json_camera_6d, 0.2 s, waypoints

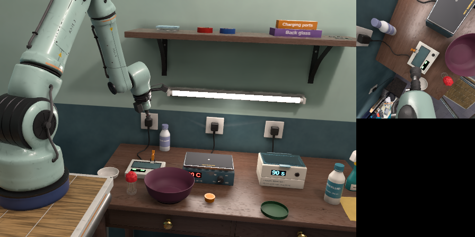R -116 1 1244, 17 80 57, 60 38 -71, 40. Camera 1415, 3 -94 -33
{"arm": {"position": [-0.116, 0.001, 1.244], "rotation": [0.784, -0.462, 0.414, 0.597, 0.381, -0.706], "gripper": 0.040}}

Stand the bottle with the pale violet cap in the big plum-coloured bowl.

{"arm": {"position": [-0.113, 0.000, 1.273], "rotation": [0.845, -0.452, 0.284, 0.494, 0.458, -0.739], "gripper": 0.040}}
